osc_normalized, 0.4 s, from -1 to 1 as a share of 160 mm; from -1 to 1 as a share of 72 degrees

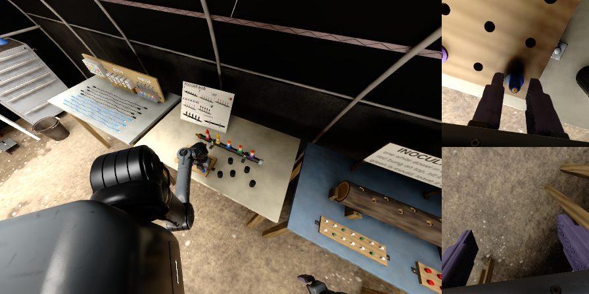R 468 -163 925, 0 0 -100, 0 100 0, 94. L 196 506 877, -1 0 -100, 83 -56 -1, 28. Base. Head 73 55. Camera 181 69 1720, 16 55 -82, 96 -29 0

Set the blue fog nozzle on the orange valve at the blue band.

[0.000, 0.000, 0.000, 0.000, 0.000, 0.000, -1.00, -0.008, -0.005, -0.056, -0.002, -0.004, 0.000, 0.40, 0.000, 0.000, 0.000, 0.000, 0.000]
